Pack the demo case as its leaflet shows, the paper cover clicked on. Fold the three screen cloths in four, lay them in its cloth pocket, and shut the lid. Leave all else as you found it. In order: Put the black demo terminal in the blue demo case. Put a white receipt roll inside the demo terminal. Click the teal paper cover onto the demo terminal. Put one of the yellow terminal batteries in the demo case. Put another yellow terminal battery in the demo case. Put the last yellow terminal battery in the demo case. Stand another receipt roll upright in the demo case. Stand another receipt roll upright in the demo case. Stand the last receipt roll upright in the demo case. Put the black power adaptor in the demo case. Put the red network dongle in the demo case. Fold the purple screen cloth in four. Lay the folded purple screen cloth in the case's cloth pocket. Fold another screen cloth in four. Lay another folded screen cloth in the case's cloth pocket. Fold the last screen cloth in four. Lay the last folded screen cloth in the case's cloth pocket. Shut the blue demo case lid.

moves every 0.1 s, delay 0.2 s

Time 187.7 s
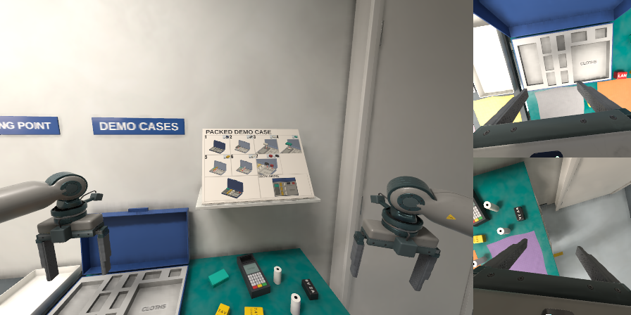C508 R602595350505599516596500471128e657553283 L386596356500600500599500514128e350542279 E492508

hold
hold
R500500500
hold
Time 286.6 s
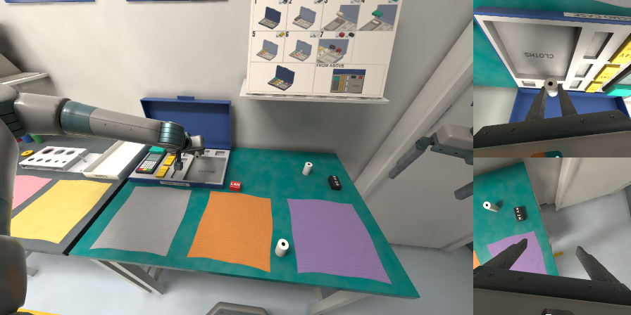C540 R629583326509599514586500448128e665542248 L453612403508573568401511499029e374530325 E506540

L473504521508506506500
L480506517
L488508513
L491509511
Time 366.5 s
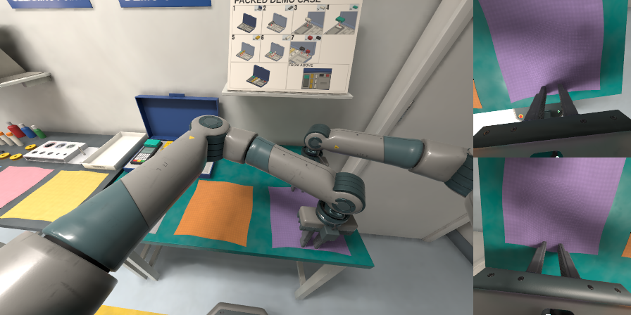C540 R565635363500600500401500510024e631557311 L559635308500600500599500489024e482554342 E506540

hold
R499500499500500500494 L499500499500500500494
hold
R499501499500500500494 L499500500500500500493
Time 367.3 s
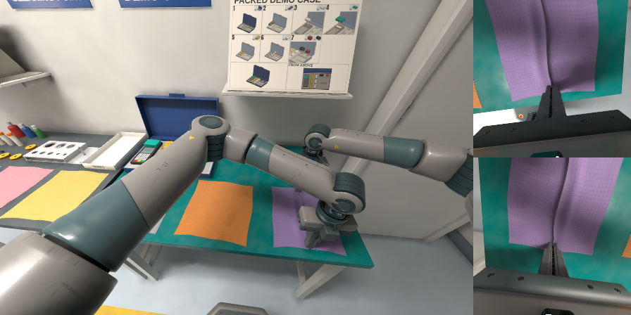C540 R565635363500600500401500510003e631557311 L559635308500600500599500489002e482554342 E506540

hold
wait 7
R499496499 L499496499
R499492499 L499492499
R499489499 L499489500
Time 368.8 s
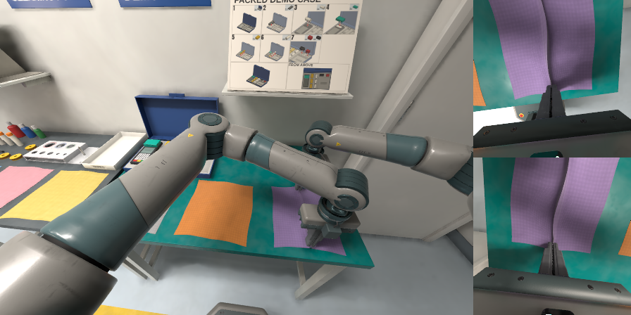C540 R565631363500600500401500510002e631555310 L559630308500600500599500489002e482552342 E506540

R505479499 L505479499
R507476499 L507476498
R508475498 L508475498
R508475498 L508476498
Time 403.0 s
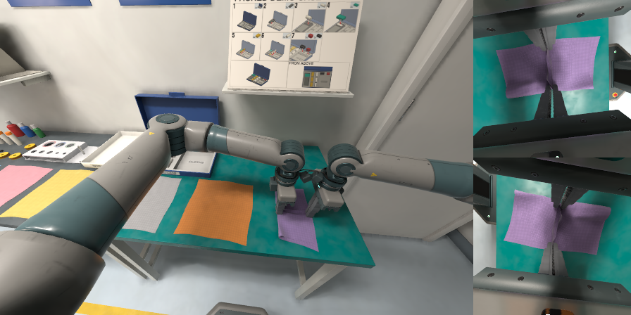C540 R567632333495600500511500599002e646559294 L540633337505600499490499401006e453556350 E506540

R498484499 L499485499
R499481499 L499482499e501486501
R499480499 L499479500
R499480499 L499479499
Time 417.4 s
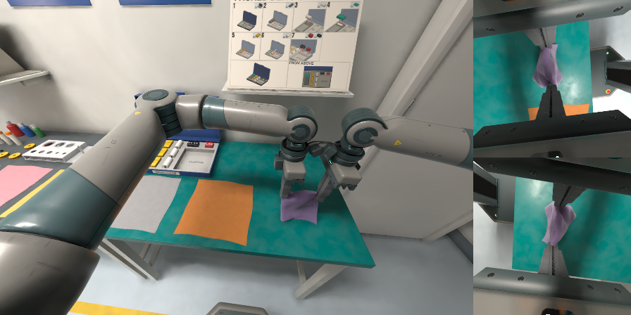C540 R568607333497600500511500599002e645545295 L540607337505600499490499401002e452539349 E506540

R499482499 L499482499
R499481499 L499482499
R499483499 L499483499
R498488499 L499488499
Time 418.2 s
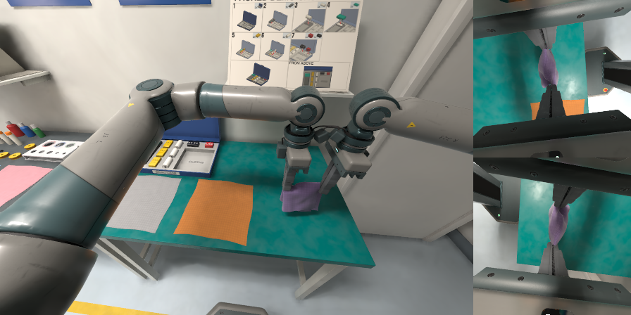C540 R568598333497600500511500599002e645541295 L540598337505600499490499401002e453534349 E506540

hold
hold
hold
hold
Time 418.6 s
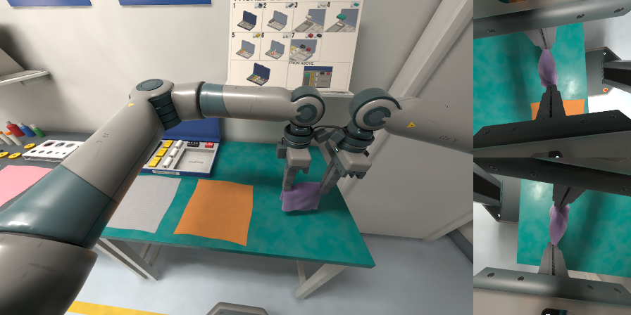C540 R568598333497600500511500599002e644541295 L540598337505600499490499401002e453534349 E506540

hold
hold
hold
hold
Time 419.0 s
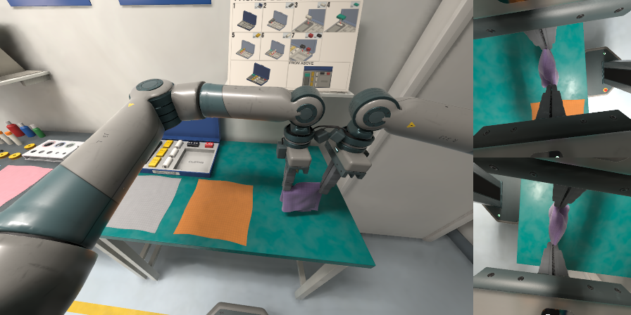C540 R568598333497600500511500599002e644541295 L540598337505600499489499401002e453534349 E506540

hold
hold
hold
hold
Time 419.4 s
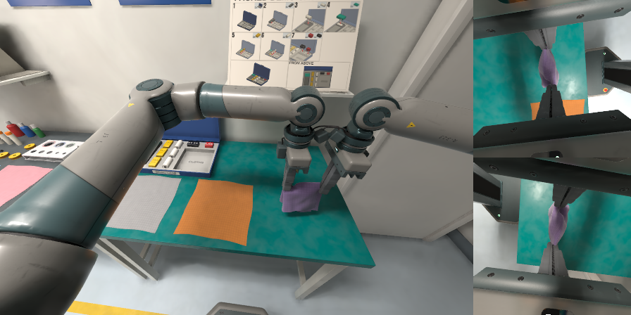C540 R568598333497600500511500599002e644541295 L540598337505600499489499401002e453534349 E506540

hold
hold
B500505500
B500515500
B500526500
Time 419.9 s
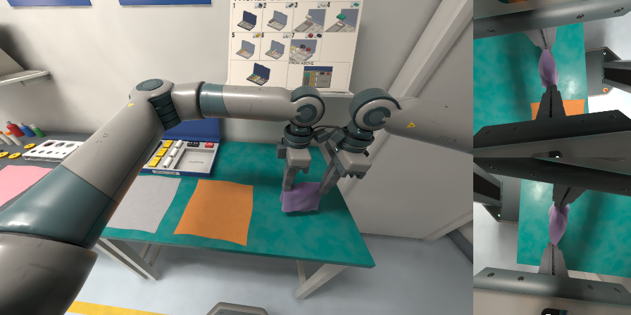C540 R567598333497600500511500599002e644541296 L540598337505600499490499401002e452534349 E506540

B500537500
B500546500
B500554500
R500499499 B500560501
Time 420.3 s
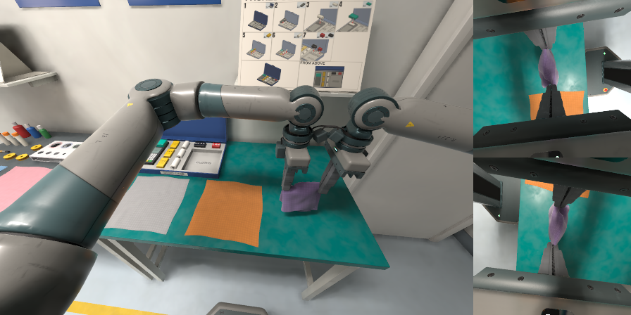C540 R567598333497600500511500599002e643541296 L539598337505600499490499401002e451534349 E506540

B501564500
B501565500
B500565500
B500563501
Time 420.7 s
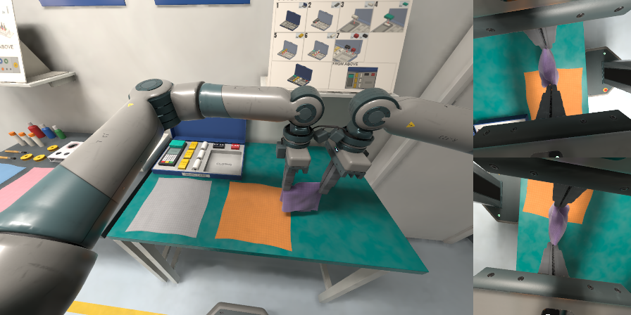C540 R568598333497600500511500599002e648541295 L540598337505600498490499401002e456534348 E506540

B500559501
B500553500
B500545500
B500535500
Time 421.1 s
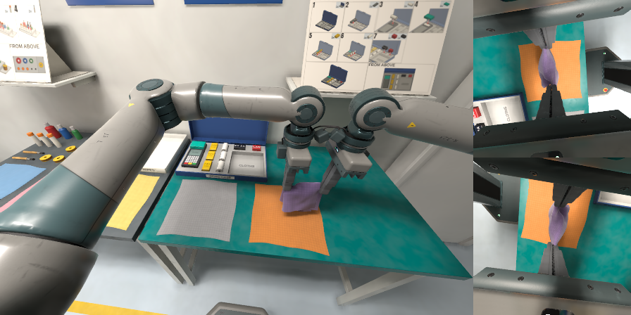C540 R568598333497600500511500599002e645541295 L540598337505600499489499401002e453534349 E506540

B500525500
B500514500
hold
hold
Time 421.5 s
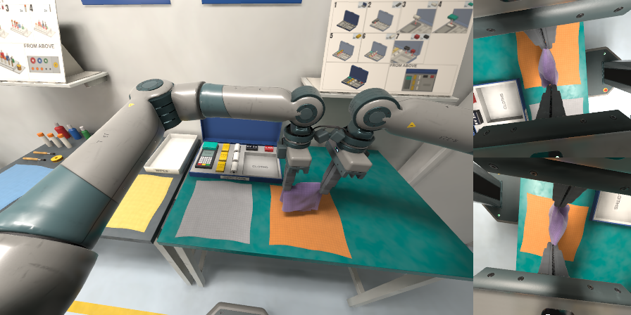C540 R568598333497600500511500599002e646541295 L541598337505600498489499401002e454534349 E506540

hold
hold
hold
hold
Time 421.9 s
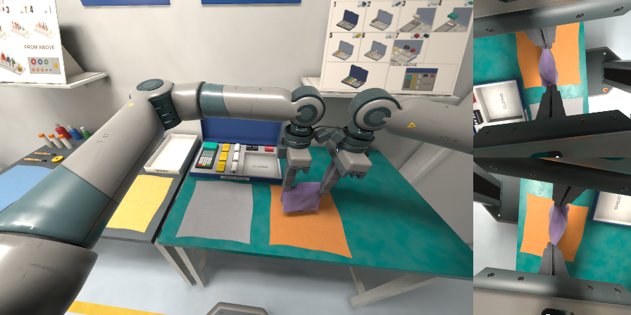C540 R568598333497600500511500599002e644541295 L540598337505600499489499401002e452534349 E506540

hold
hold
hold
hold
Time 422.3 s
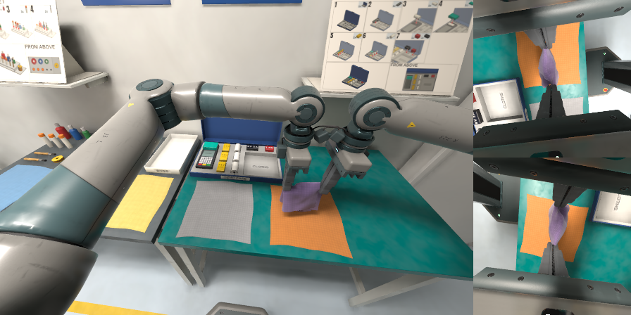C540 R568598333497600500511500599002e645541295 L540598337505600499489499401002e453534349 E506540

R491499506 L490499506
R482499513 L482499513
R476499519 L476499519
R474499520 L475499520
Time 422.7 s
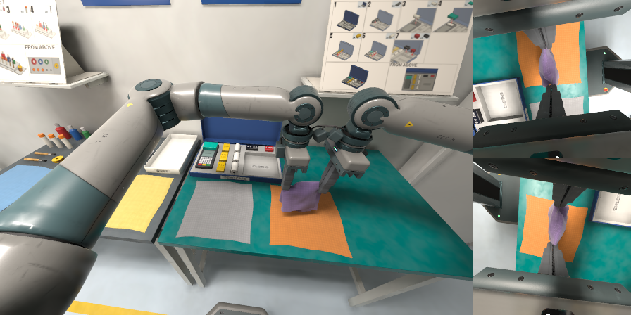C540 R565598336497600500511500599002e642541298 L537598339505600499489499401002e449535349 E506540

R475499519 L475499519
R476499518 L476499518
R476499519 L476499518
R476499519 L475499519
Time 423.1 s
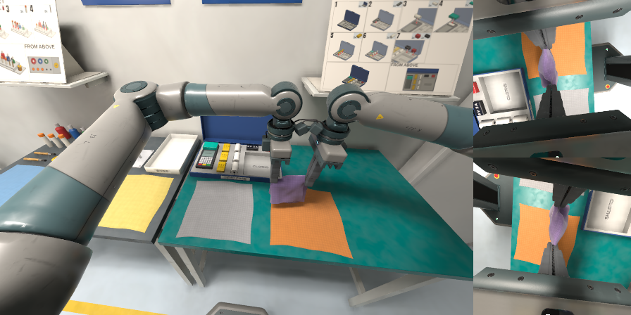C540 R557598343497600500511501599002e634540307 L529598346505600498489499401002e441536350 E506540

R475499519 L475500520
R475499519 L475500520
R475499519 L475499519
R476499519 L476499519e480500498
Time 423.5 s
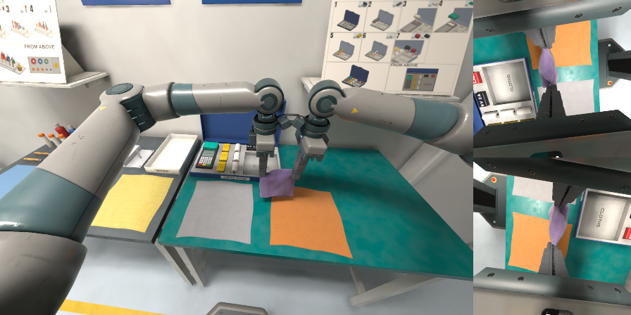C540 R548598350497600500511501599002e626540314 L520598354505600498490499401002e432537349 E506540

R478499519 L478499519
R481500519 L481500519
R487502519 L487501519
R492503519 L492503519
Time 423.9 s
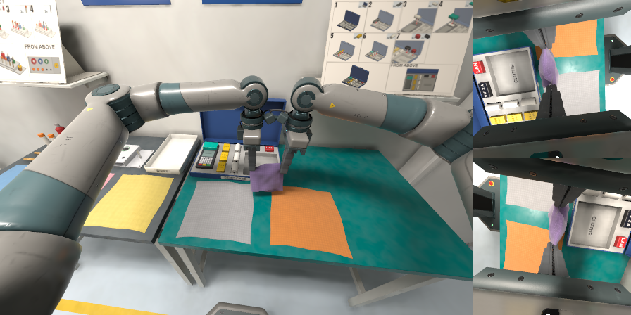C540 R540599357497600500511501599002e618540320 L513599361505600498490499401002e426537349 E506540

R497504519 L497504520
R500505519 L500505519
R501505519 L501505519
R502506519 L502506519
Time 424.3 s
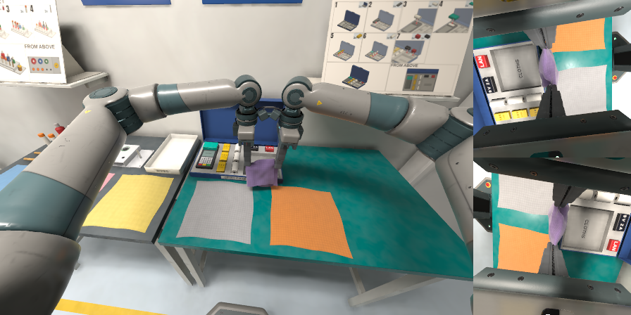C540 R538600365497600499511501599002e614541323 L511600368505600498489499401002e425539349 E506540

R502506519 L502507519
R502507519 L502508518
R502508519 L502509518
R502509518 L502509518
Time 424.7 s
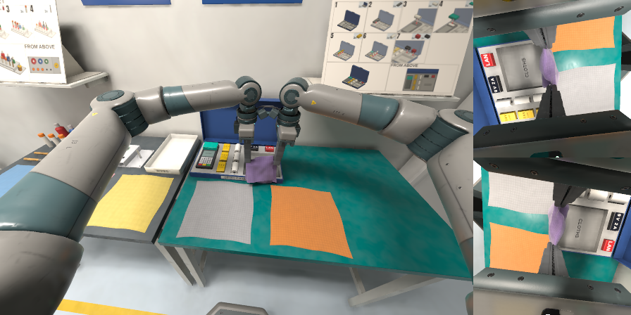C540 R539603372497600500511501599002e611543324 L512603376505600498489499401002e428541349 E506540

R502510517 L501509518
R502511517 L501510517
R501511516 L502511516
R501511516 L502512515e510506501
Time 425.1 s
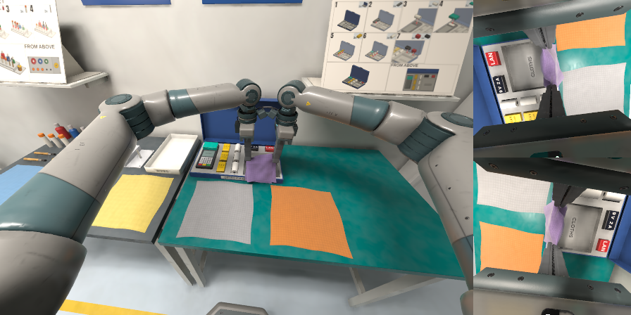C540 R540607379497600500511501599002e608545326 L512607382505600498489499401002e431544350 E506540

R501511515 L501511515
R502512515 L501511515
R501512514 L501511515
R501512514 L501513514
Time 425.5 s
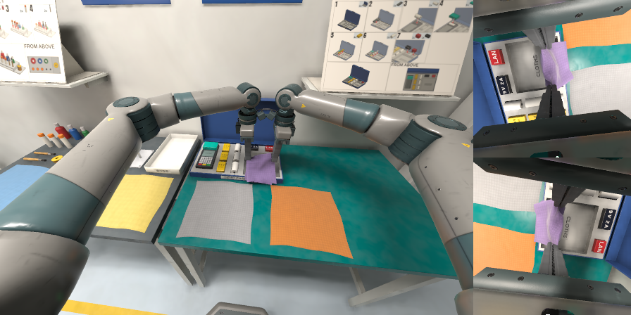C540 R541611385497600500511501599002e605548327 L513611388505600498489499401002e434546350 E506540

R501512514 L501513514
R502512514 L502513514
R501512514 L502512514
R501512514 L502512514
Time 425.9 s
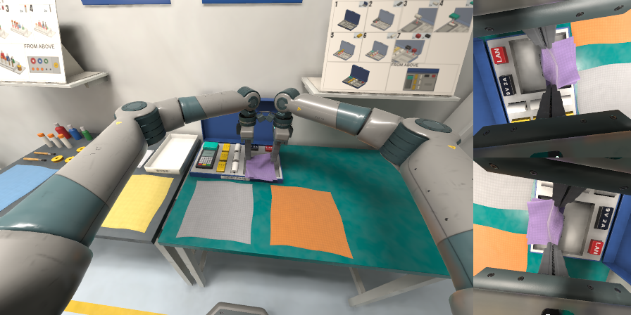C540 R541616390497600500511501599002e602550329 L514616394505600498489499401002e438549350 E506540

R502513514 L501512514
R502512514 L501512514
R501512514 L501512514
R501512514 L501512514
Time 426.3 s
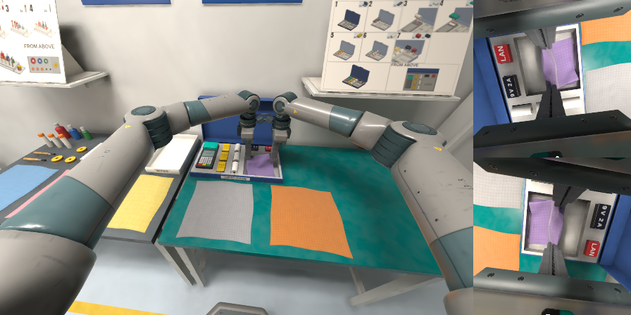C540 R542621396497600500511501599002e599553330 L514621399505600498489499401002e442552350 E506540

R501512514 L501512514
R501511513 L501511513
R501509511 L501509511
R501507509 L501507509
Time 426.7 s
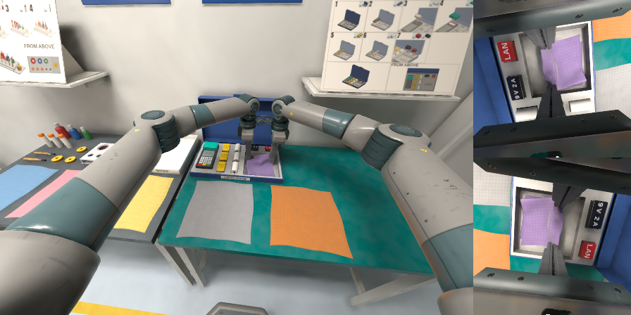C540 R542626401497600500511501599002e594555332 L515626405505600498489498401002e447555350 E506540

R501506507 L500506507
R500505506 L500505506
R500503503 L500503503
hold
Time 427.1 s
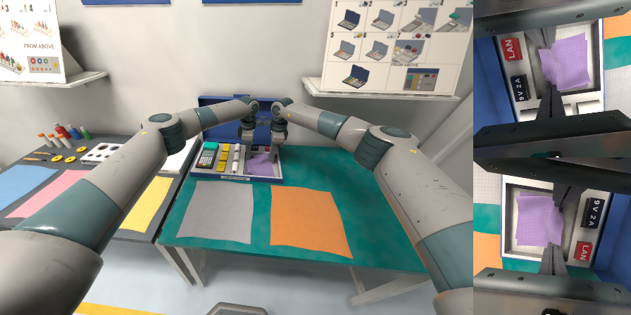C540 R543629405497600500511501599002e591557333 L515629408505600498489499401002e450556350 E506540

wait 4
L500500498
hold
hold
hold
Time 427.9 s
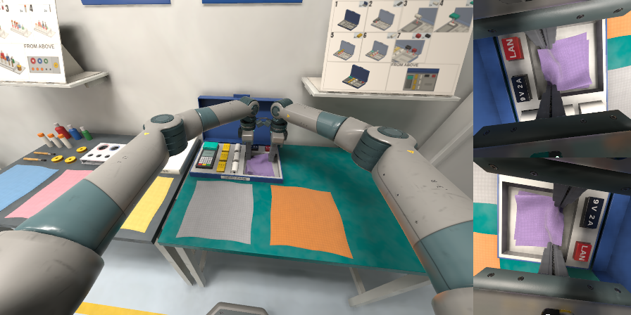C540 R543629405497600500511500599002e591557333 L516629409505600499490499401002e451557350 E506540

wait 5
R500499501500500500514 L500500501500500500514
R500499503500500500522 L500500503500500500522
R500498504 L500499504
R500496504500500500504 L500496504500500500504
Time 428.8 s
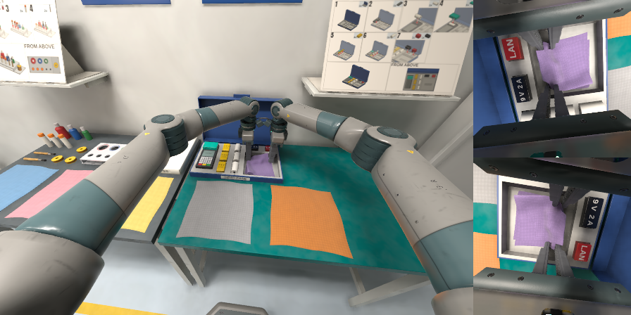C540 R543629406497600500511500599024e590557333 L516629409505600498489499401024e452557350 E506540

R500491503 L500491502
R500487501 L500487501
R500484500 L499484500
R500483499 L499483500e505491499
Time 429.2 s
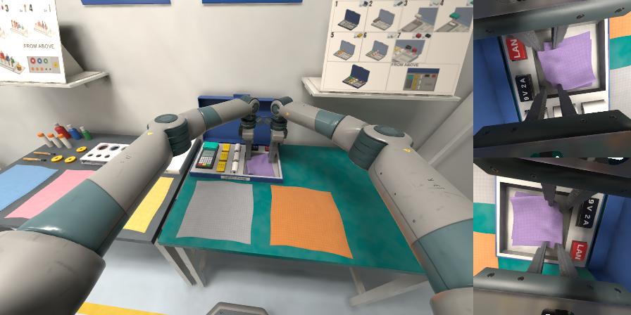C540 R543627407497600500511501599028e588556333 L516627411505600498489499401028e454556349 E506540

R500483500 L499483499e505489500
R500484500e495490501 L500484499
R500490499e495495501 L500489499
hold
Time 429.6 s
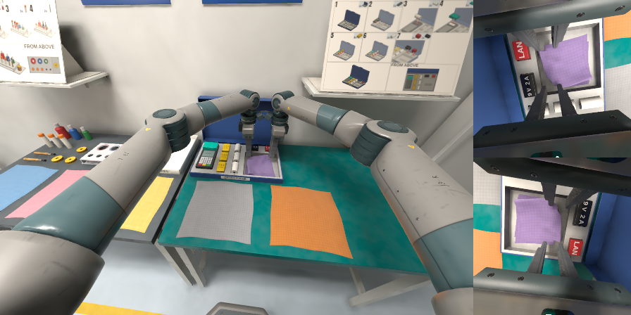C540 R543621408497600500511501599028e588552334 L516621411505600498489499401028e454551350 E506540

hold
hold
hold
hold
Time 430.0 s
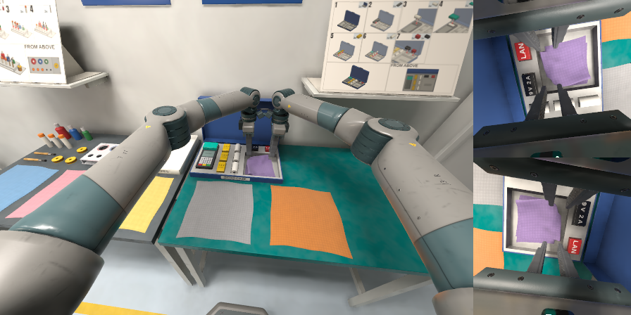C540 R543621408497600500511501599028e588552333 L516621411505600498489499401028e454551349 E506540

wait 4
R499496489502499500506 L498497487503499500506
R498495479504498499500 L496495475505497500500
R498493471506497499500 L494493466506497500500
R497493469506496499500 L494493464506497500500
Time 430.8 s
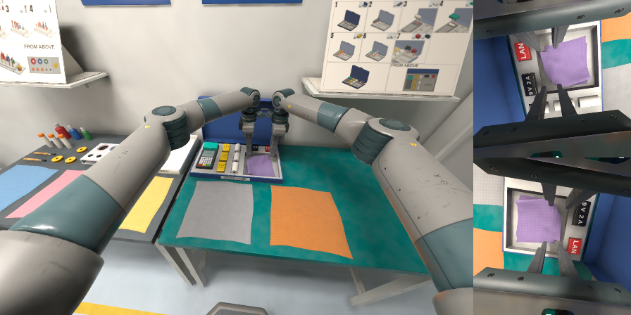C540 R543620406497600501510499599034e593552332 L516621409505600500490501400034e448550350 E506540

R500494470505496500500 L495494465505497500500
R501495472504495500508 L497494465504496500508
R504496474502492500500 L499495463502492500500
R506496474500488499500 L501496459500487499500
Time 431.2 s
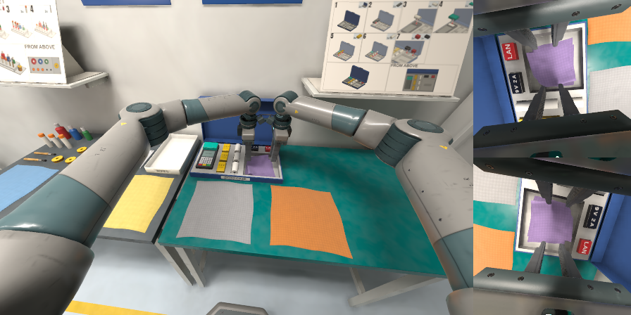C540 R543618396498600509505491599042e605550328 L514619397504600508494509401042e435548350 E506540

R509496475498485498500 L503497457498484499500
R511497475497484498500 L504497456497484499500
R512498476497484498500 L505497456496484500500e501499500
R513498477497483499500 L506498456496484500500e502497500
